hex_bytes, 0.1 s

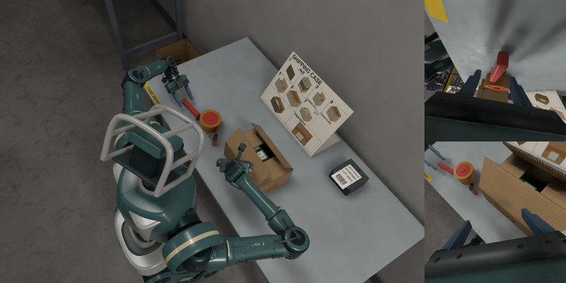R 122 1252 679, 7 79 61, 99 -1 -11, 110. L -99 1381 1100, 45 71 -53, 77 -1 64, 60. Base. Camera 1443, 2 85 53, 100 -2 0

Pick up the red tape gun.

8008008008008008000007F180F87F7E88037EB735800800800
